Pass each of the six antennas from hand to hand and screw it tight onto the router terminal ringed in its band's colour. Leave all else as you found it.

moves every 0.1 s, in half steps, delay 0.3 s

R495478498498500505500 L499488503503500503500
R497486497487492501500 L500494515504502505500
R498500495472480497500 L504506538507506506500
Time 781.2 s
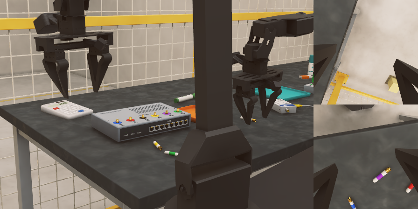C516 R559574484502600500429502430066 L463551441501600499428500430066

R492506497446466496500 L516524569510514508500
R482504499420454499500 L531544600512520512500
R465490505401452515500 L548554619516526515500
R447470513392456532500 L562558626517528514500
R427444529393468554500 L570558624519530513500
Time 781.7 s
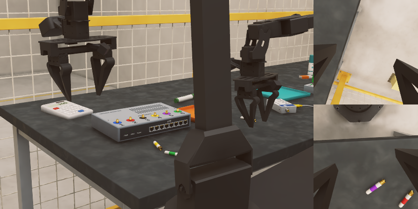C516 R559577482508595471447480417066 L466557451497600502424499435066

R413424546396480572500 L576558622518528511500
R405412570408496582500 L582558616520528511500
R402408593420512589500 L588560611519528509500
R405408614435524589500 L596560603521528508500
R413410628448534588500 L601560597520528506500
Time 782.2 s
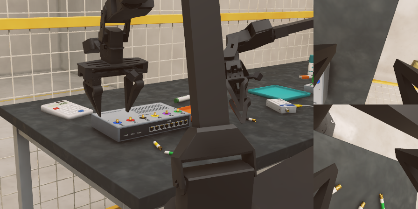C516 R546569489493559420485420442066 L480570471492599511413499450066

R427418624460536576500 L595550582520524506500
R445432606472532559500 L581536566517520503500
R463450574483524539500 L555516547512514503500
R480466538490514522500 L528500531
hold
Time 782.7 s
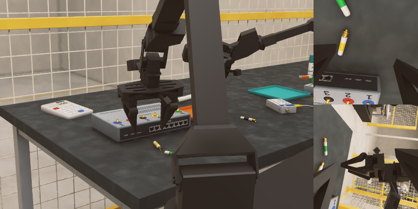C516 R530554513456513411530409471066 L499584487492597523406500467066

L500486515507500501500
hold
L500486513507500501460
L500494515505502502500
L501504517505506502500
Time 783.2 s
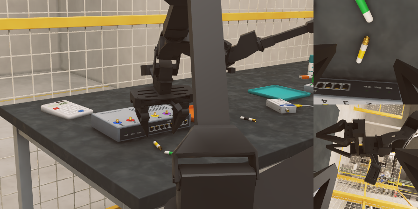C516 R528552518450506414536411473066 L503586490492596525405500470065

L502520523506508504500
L502530528506510504500
L501532530508506503500
L499528527
L500520520
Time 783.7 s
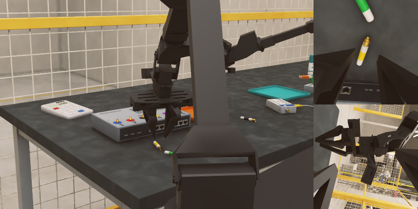C516 R528552517450506414536411473066 L503592492492596526404499473026

L500514509503500501474
L502506504
L503504503
hold
hold
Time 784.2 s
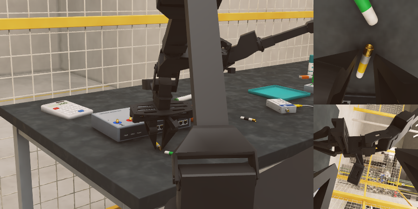C516 R528552517450506414536411473066 L502596493491596527404498473008

hold
R485484476 L508464507504502500500
R472482458498500505500 L508424514511502499500
R471478456 L514386516513502500500
R482474464 L525352521522502501500
L547346531534502502500
R492476502 L570350538547502501500
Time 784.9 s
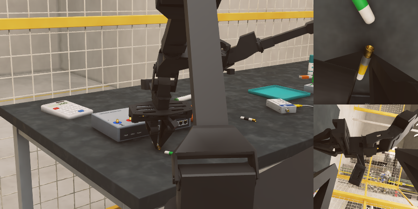C516 R525553515449506414535410473066 L502595493491596527404498473008

L590354542556504498500
L596358542558506498500
L583372532553506496500
L563392522541506494500
L537420514529504496500
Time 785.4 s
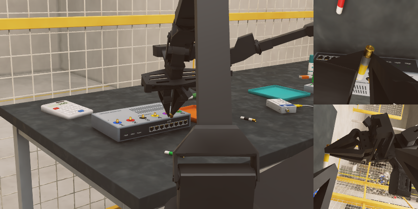C516 R524552511451506413536410474066 L513571498491588547404505474008

hold
L506458504
hold
R493478503501502506460
R487482500499504507460 L503462503
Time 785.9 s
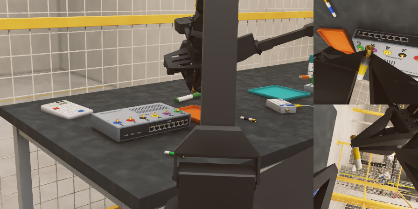C516 R524552511451506413536410474066 L523560501495578563403512478008

R481488491500506509470
R473490479500506509500
R469490470
R472484469499502507500
R478480477498502505476
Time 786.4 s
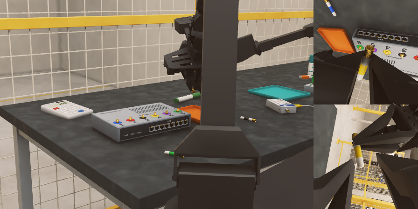C516 R523553511449505414536411473024 L523560501495578563403512477008

R485476487
hold
hold
hold
hold
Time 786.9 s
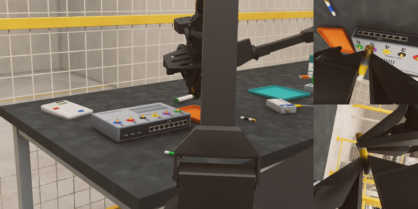C516 R519555507447505415536411472007 L522560501494577563403512477008

L510462502509502500533
hold
hold
L506462504508502498500
L503456497
L500444485
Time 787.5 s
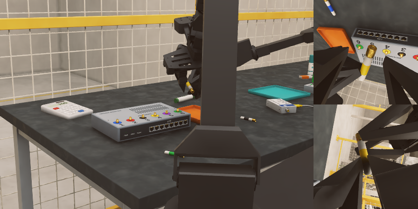C516 R519555506447505415536411473007 L523560501494577563403511477041

R502468508502500508500 L478434471504496500526
R514456522506500508500 L441428459497492503500
R516466530529502506500 L400432455493488508500
R505486531566508500500 L366438458489484509500
R484494536598518503500 L351446458488482508500
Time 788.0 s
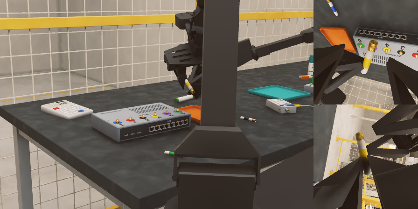C516 R520557507448507415535411471007 L520555497493579561403510477066

R467496544616524508500 L348450455487482506500
R455472556623526523500 L353450448485484505500
R444430574623528538500 L356452441483486501500
R436418582609524547500 L363450431482488499500
R436446571586516544500 L370450423484488499500
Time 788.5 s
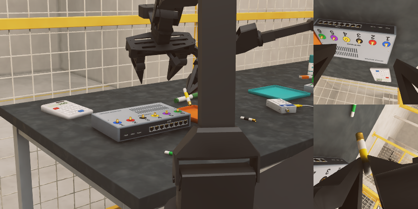C516 R517566516440558445526449418007 L490552486483587547406500466066

R446484549558510535500 L388450424488490497500
R460504527 L414450436492492497500
R472516511 L442452456497496497500
L469456477
R487482500
